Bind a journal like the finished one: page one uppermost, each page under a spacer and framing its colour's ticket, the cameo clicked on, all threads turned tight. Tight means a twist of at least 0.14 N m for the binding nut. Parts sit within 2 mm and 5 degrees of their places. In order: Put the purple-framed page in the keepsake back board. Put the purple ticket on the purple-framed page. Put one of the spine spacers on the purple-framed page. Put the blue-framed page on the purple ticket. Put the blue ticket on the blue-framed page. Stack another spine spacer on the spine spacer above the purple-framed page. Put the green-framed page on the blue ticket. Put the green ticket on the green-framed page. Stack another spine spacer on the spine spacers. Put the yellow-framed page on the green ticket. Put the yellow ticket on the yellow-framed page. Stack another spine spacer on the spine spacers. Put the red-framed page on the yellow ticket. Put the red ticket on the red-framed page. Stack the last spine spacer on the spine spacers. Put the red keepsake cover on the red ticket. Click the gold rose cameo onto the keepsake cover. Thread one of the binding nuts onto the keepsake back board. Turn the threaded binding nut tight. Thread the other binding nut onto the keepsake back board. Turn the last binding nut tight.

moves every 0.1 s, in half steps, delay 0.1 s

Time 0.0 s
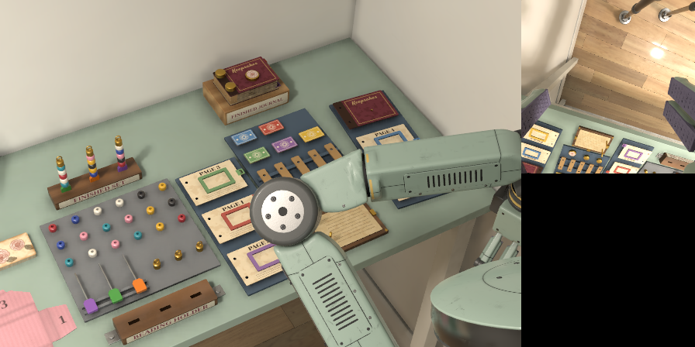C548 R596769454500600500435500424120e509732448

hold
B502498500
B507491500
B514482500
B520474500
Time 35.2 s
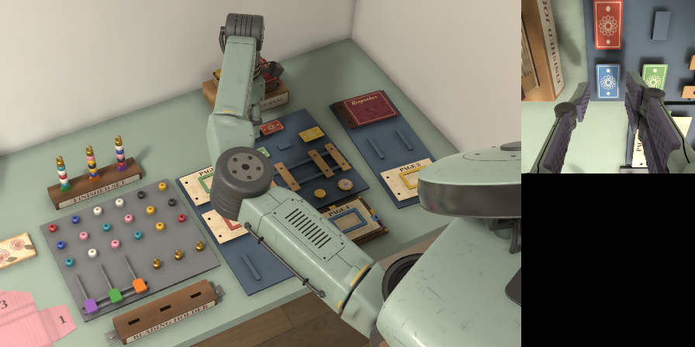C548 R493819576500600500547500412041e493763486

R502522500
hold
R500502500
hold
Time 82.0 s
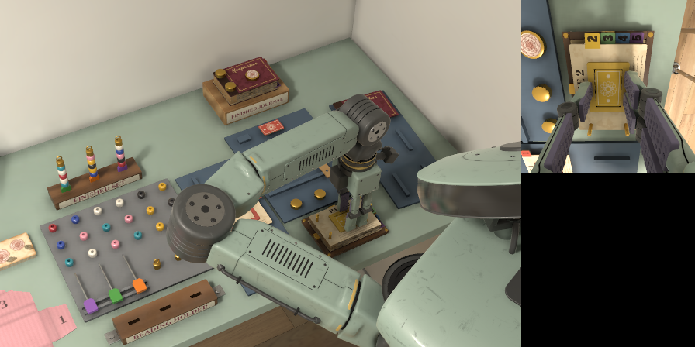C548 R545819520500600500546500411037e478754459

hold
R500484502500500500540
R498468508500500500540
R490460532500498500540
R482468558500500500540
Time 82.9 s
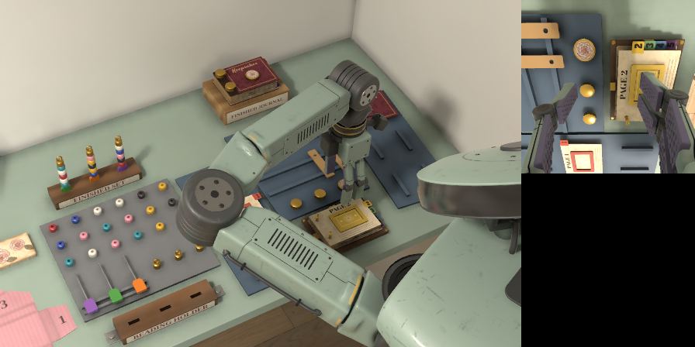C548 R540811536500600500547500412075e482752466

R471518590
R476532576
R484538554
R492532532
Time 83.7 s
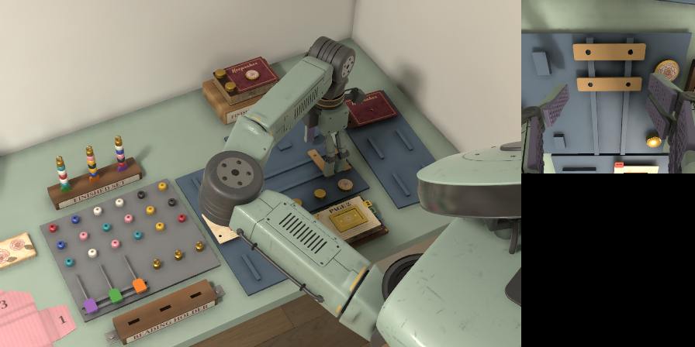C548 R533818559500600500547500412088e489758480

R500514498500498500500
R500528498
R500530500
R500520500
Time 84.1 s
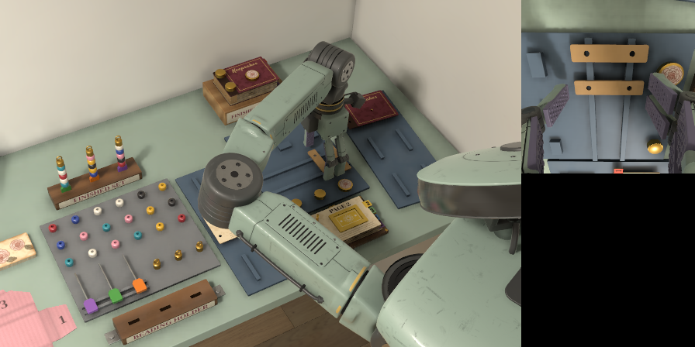C548 R533822559500600500548500412088e489759480

R500510500
hold
hold
R500500500500500500489
hold
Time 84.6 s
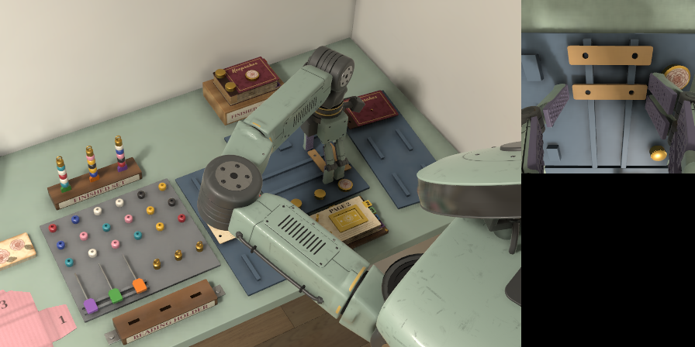C548 R533824559500600500548500412088e488760480

hold
hold
hold
hold
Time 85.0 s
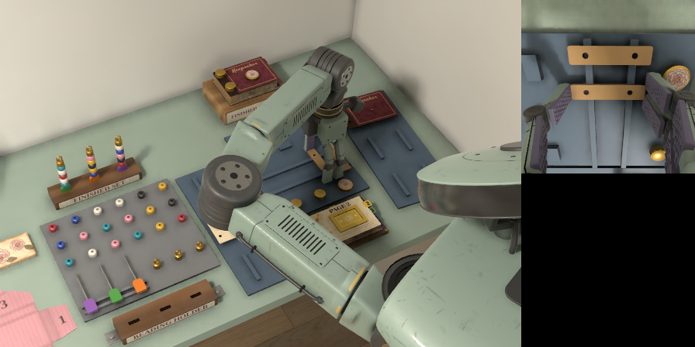C548 R533824559500600500548500412081e488760480

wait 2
R500484500
R500468498
R500450486
R500446470
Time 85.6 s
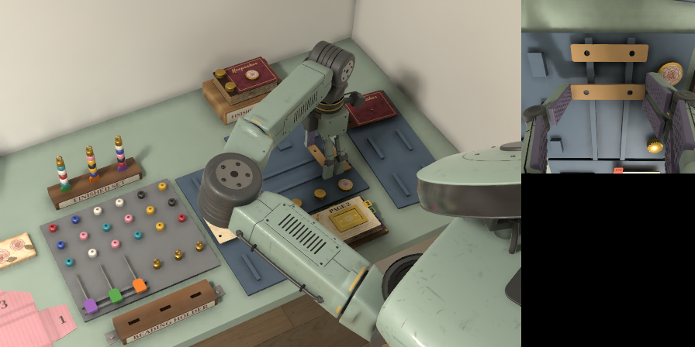C548 R533820558500600500548500412081e488759480

R500460442
R498482418
R499494404
R499498400
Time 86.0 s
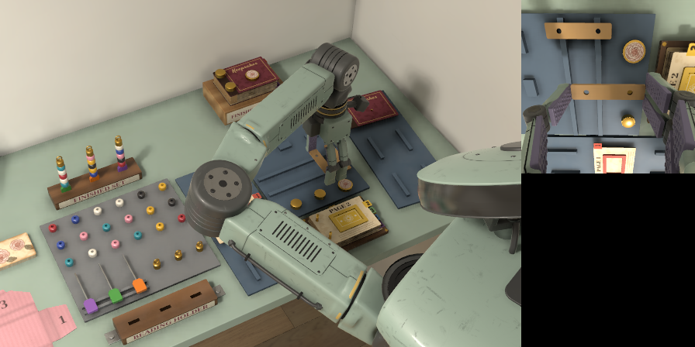C548 R533813545499600501548501412081e484754471

R499500402
R499504402
R499506408
R500508418
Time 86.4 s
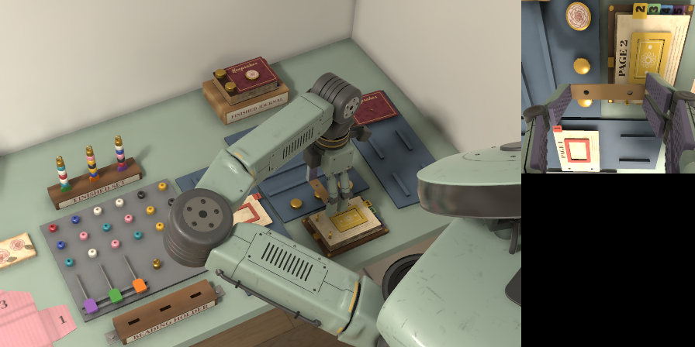C548 R532813522499600501548501412081e476752451

R500510440
R500510462
R500506482
hold
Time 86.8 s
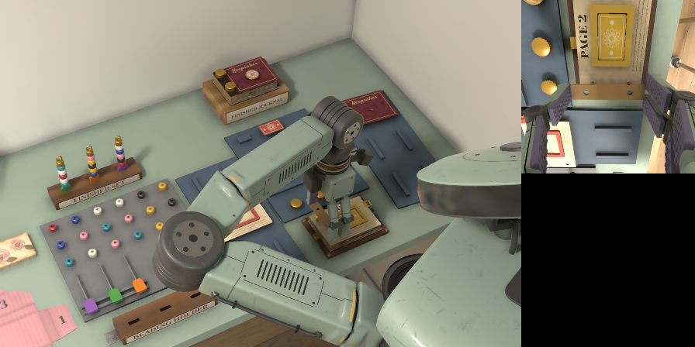C548 R532814513500600500548500412081e474752444

hold
hold
R500504500
R500508500
R500512500
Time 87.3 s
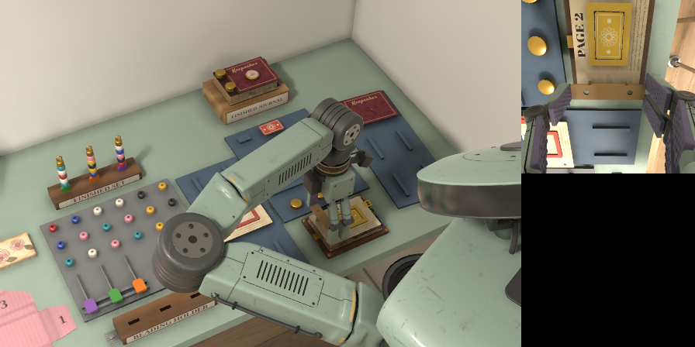C548 R532815513500600500548500412081e474753444

R500516500e496516502
R500520500
R500522500
R500520500500502500500
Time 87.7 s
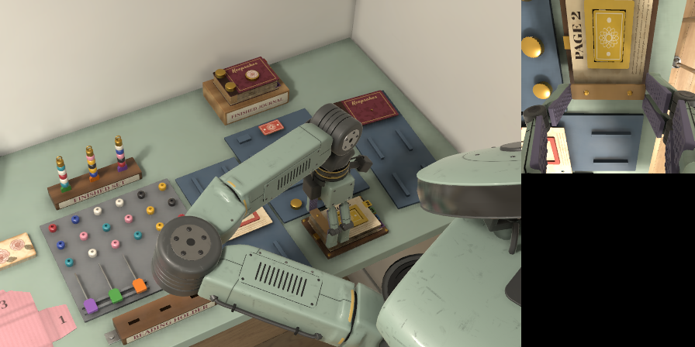C548 R532818513500600500548500412081e473755445

R500514500
R500508500
hold
hold
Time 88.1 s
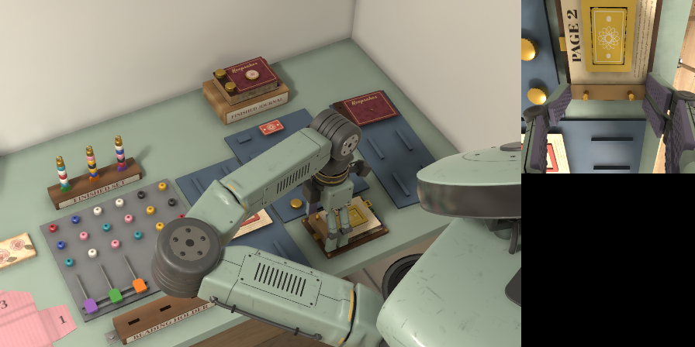C548 R532821513500600500547500412081e473757445

hold
hold
R500500500500500500510
R500500500500500500507
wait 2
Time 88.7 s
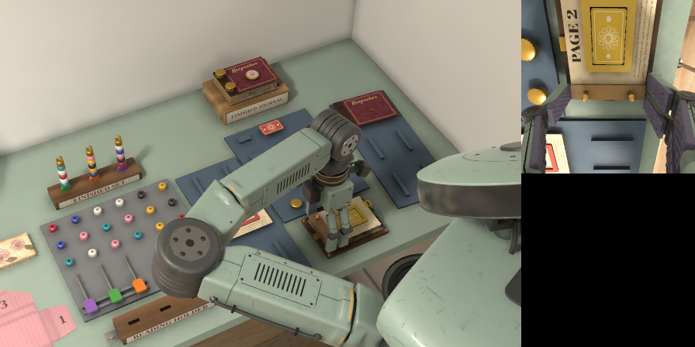C548 R532821513500600500547500412086e473757445

hold
hold
R498480500500500500503
R492462500
R464456504
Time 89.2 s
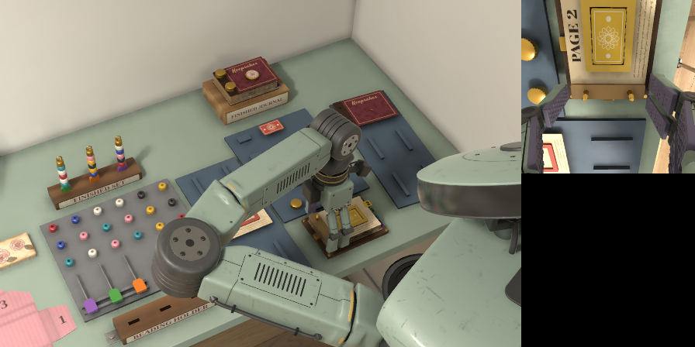C548 R532820513500600500547500412089e473756445

R430466508
R404480511
R392492513
R386500513
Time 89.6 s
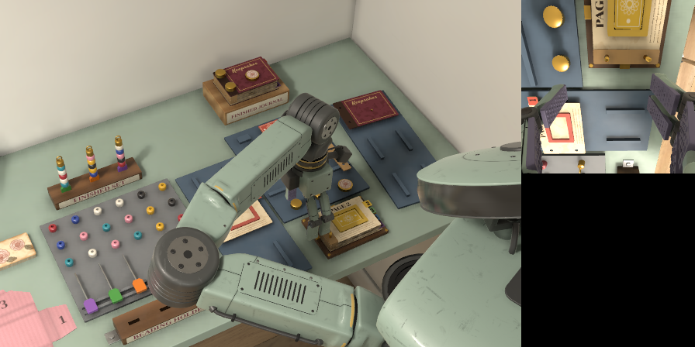C548 R517812515500600500547500412091e472755435

R384504513
R392512513
R402524511
R430530508
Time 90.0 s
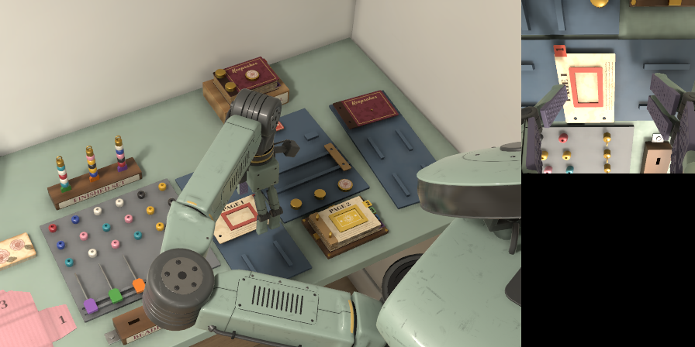C548 R496813518501600500547500412091e471758431

R460530506
R484518504
hold
hold
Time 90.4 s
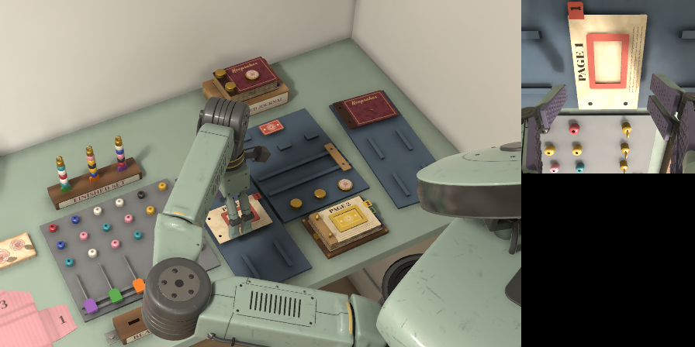C548 R486819519500600500547500412091e470761430

hold
R502514500500498500500
R502528500
R502530500
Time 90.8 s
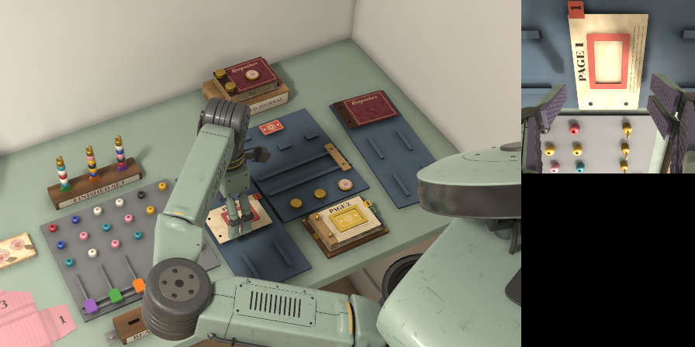C548 R486819519500600500547500412091e470762430

R500520500
R500510500
hold
hold
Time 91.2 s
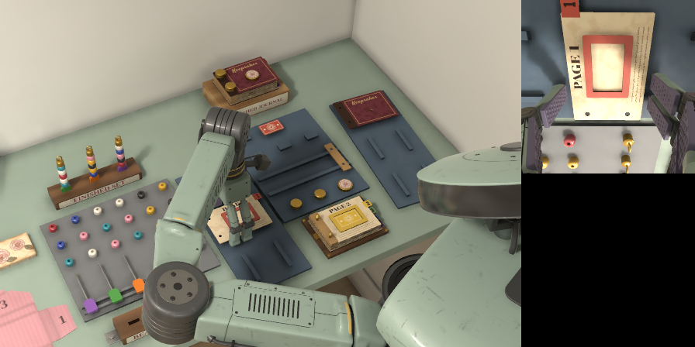C548 R486824519500600500548500412091e470764430

R500500500500500500486
hold
hold
hold
hold
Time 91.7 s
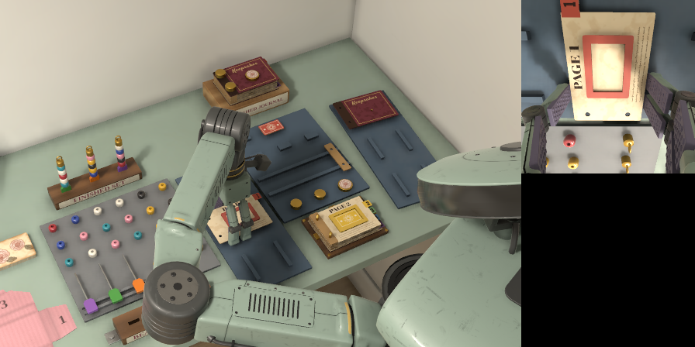C548 R486824519500600500548500412081e470764430

hold
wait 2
R500482500
R502462500
R518446500
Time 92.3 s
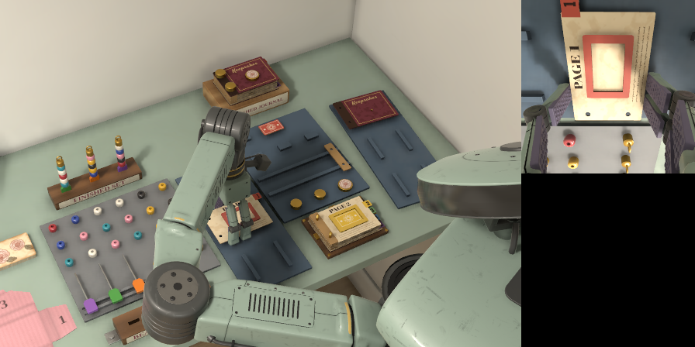C548 R486822519500600500548500412081e470762430

R540442498
R570462496
R594484497
R608498497
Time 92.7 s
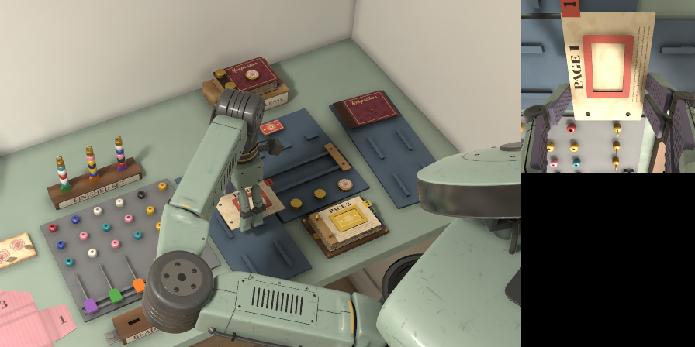C548 R494813518500600500548500412081e471757431

R612500497
R608500497
R606502497
R602504497500502498500
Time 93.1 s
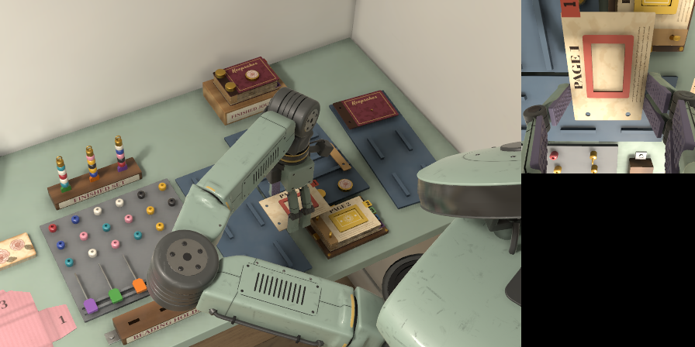C548 R517812518499600500548500412081e473754439

R596506497
R572508496
R548510498
R522506498
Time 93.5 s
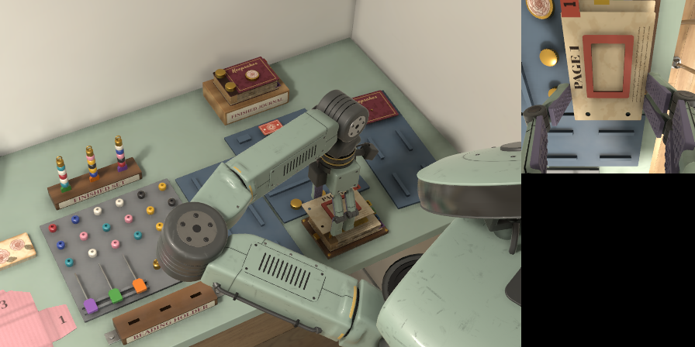C548 R536814517499600500547500412081e475752449

hold
R500500500
hold
hold
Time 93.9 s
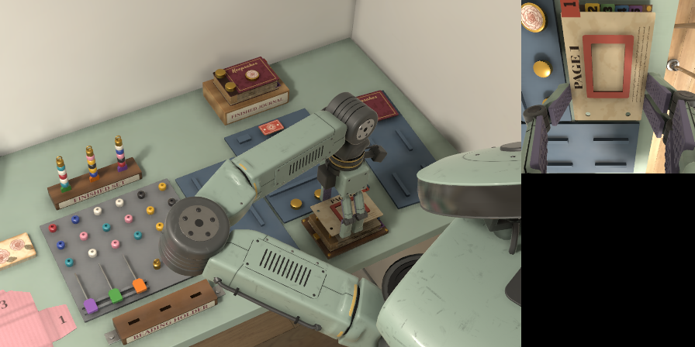C548 R539814516500600500547500412081e476752451

R500504500
R500508500
R500512500
R500516500
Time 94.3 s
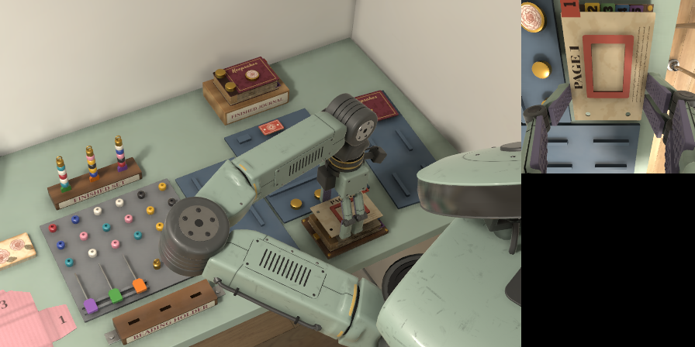C548 R539816516500600500547500412081e476752451

R500518500
R500520500
R500518500
R500512500
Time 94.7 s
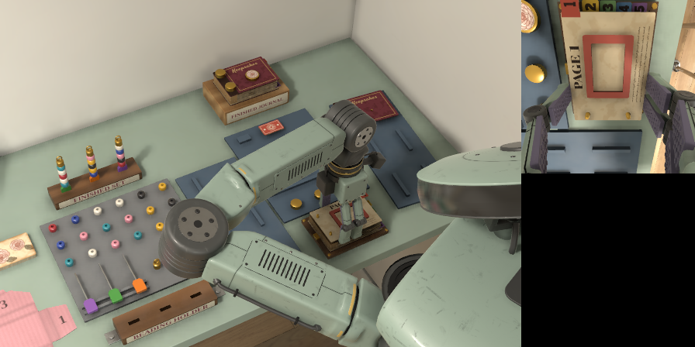C548 R539820516500600500547500412081e475754452

R500506500
hold
hold
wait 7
R500500500500500500510
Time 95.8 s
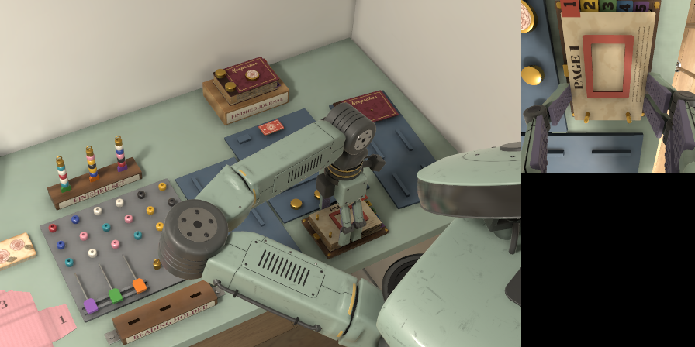C548 R539821516500600500547500412081e475755452

R500500500500500500508
hold
hold
hold
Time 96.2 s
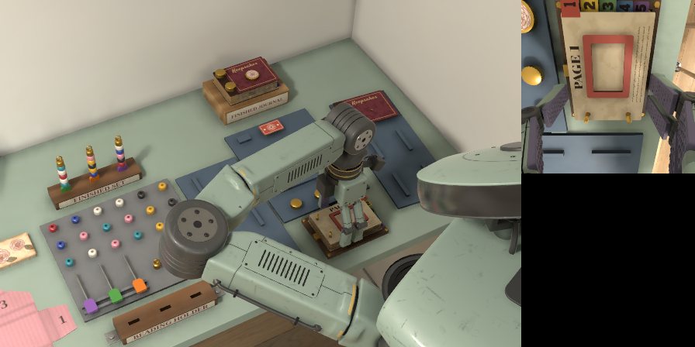C548 R539821516500600500547500412089e475755452

hold
R498482502
R498464506
R488452524
R480456546500500500460e508494520
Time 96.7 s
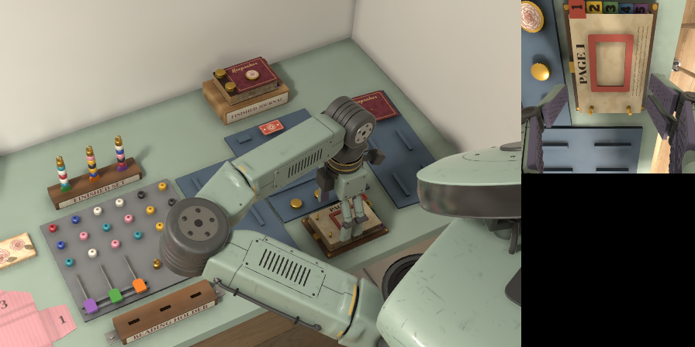C548 R538816517500600500547500412089e476753452

R468472572500500500460
R459490590500500500460
R453500598500500500460
R453500600502500500464
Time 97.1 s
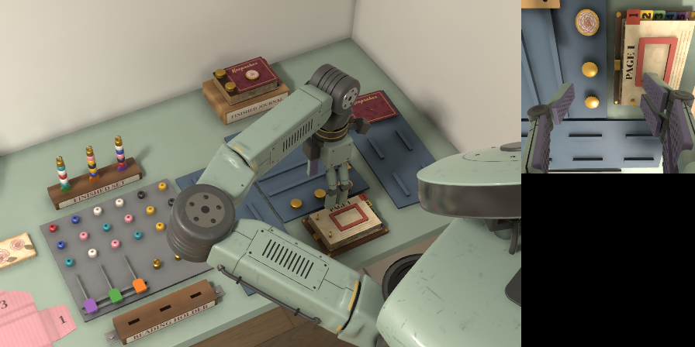C548 R530811535501600500547499412068e479753461

R453500600502498502500
R453502600
R453502598
R453500602
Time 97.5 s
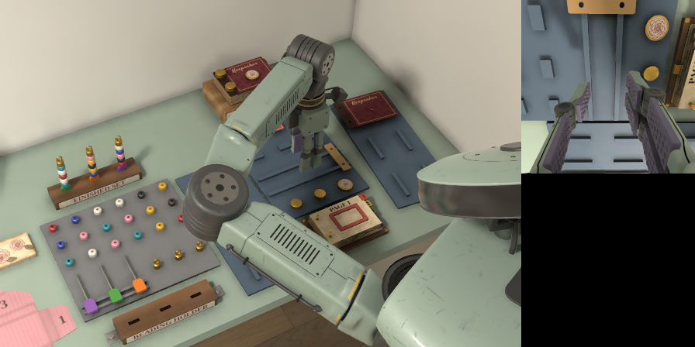C548 R522811553501600499548499412040e483755470

R453500602
R455504600
R457516590
R464526580
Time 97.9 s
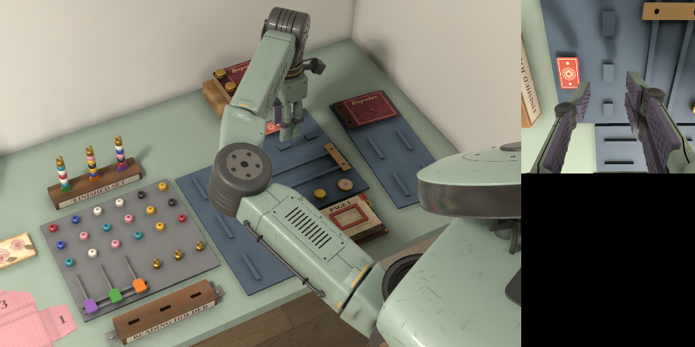C548 R513811574501600499548499412040e492757484

R474530556
R484528534
R492518516
hold
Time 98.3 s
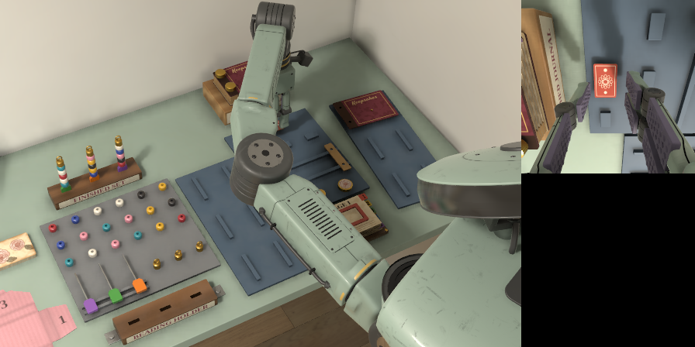C548 R508817584500600500548500412040e501762494

hold
hold
R500514500
R500528500
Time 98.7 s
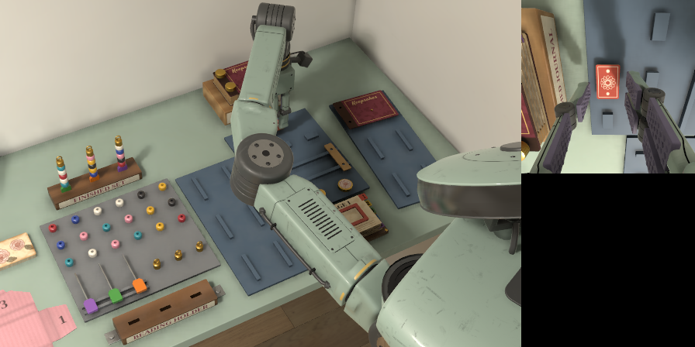C548 R508818584500600500548500412040e501762494

R500530500
R500522502
R500510500
hold
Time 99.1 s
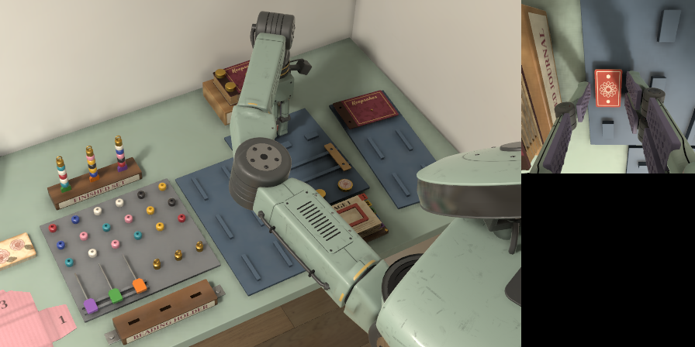C548 R508823584500600500548500412040e500764494

hold
hold
R500500500500500500485
hold
hold
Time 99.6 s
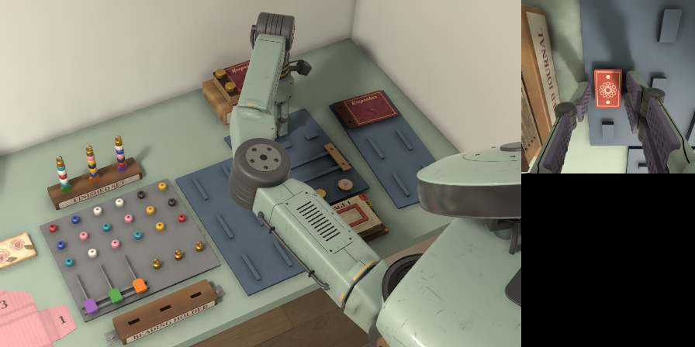C548 R508823584500600500548500412039e500765494

hold
hold
hold
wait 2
R500482500
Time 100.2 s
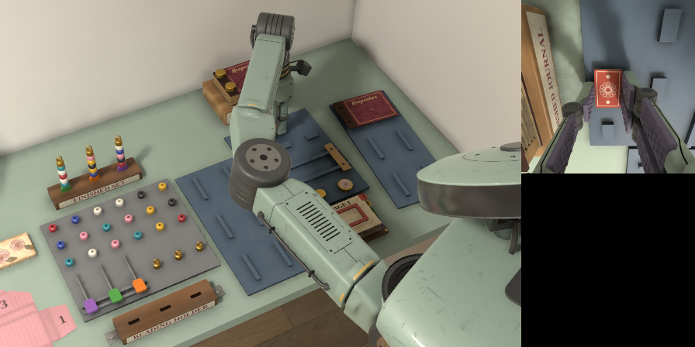C548 R508823584500600500548500412030e500765494

R502464498
R512450480
R524452458
R536468434
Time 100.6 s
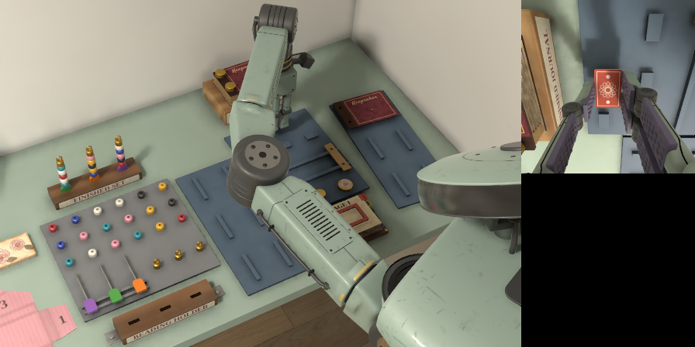C548 R509815582500600501548501412030e500762493

R546488418
R553500408
R553500406
R555500404
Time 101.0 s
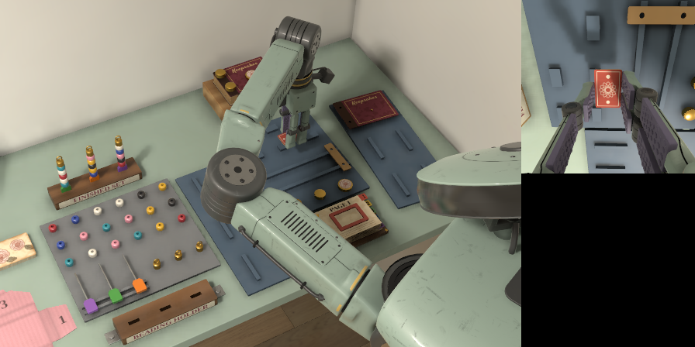C548 R519813565499600501548502412030e490757481

R555502404
R555502406
R555500406
R555500406
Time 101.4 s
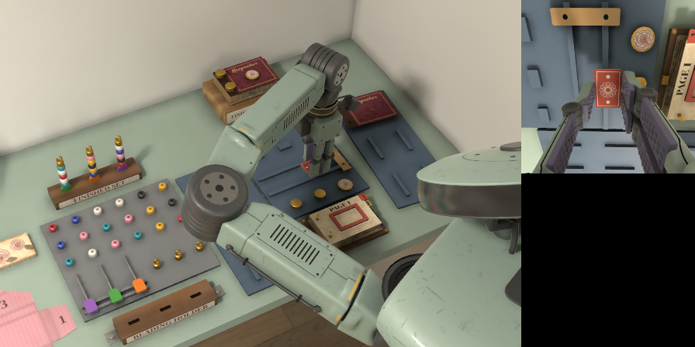C548 R530813546499600501548502412030e483754469

R553502406
R551504410
R546506420
R536510438
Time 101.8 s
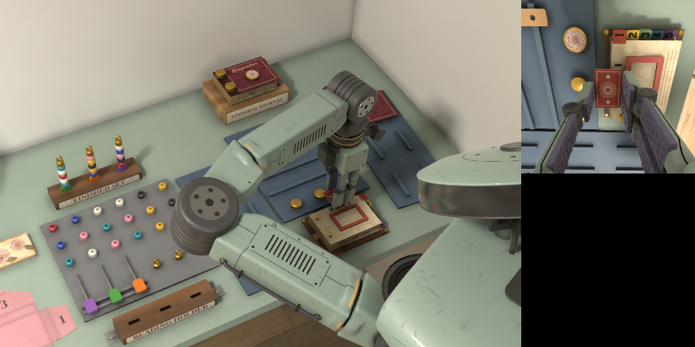C548 R541813525499600501548501412030e479751459

R522510460
R510506482
R504502494
hold
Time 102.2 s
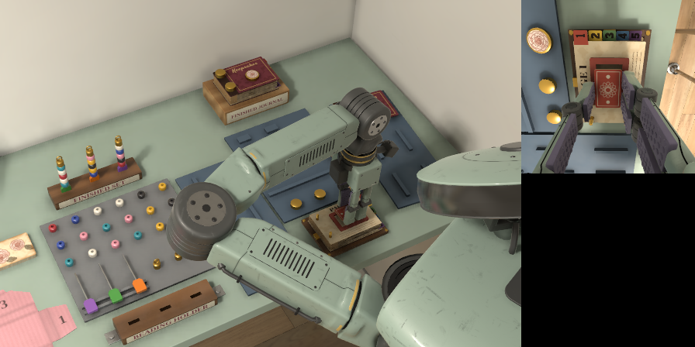C548 R544815520500600501548501412030e478751458

hold
R500506500
R500514500
R502516500500502500500
R500512500
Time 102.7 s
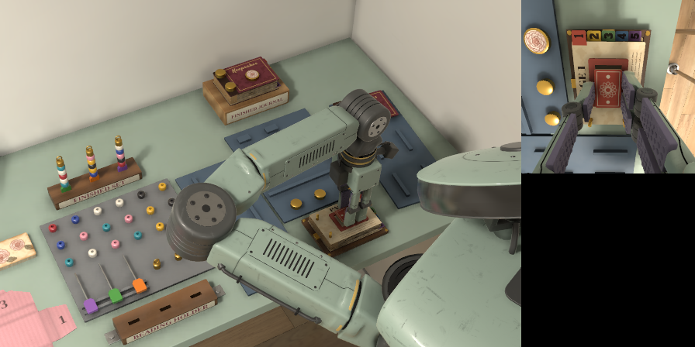C548 R544816520500600500548500412030e478752458

R500506500
hold
hold
R500500500500500500510
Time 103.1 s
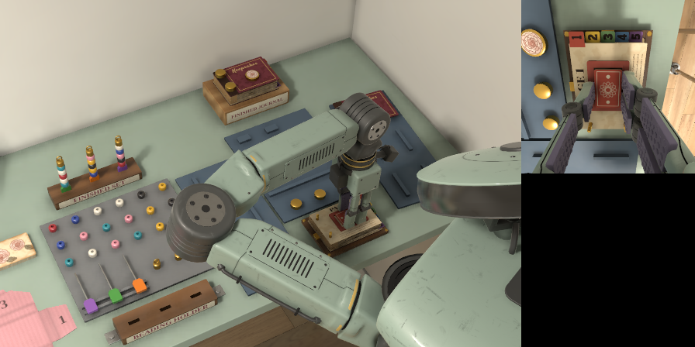C548 R544817520500600500547500412030e478752458

R500500500500500500507
hold
hold
hold
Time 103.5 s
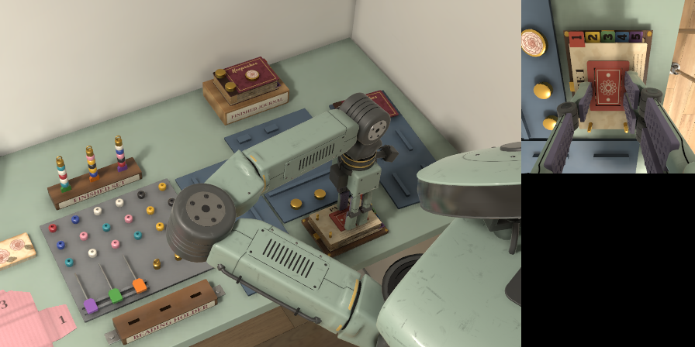C548 R545817520500600500547500412037e478752458

hold
R500484504500500500540
R500468512500500500540
R498464540500500500540
R496476572500500500540
R493488596498500500537
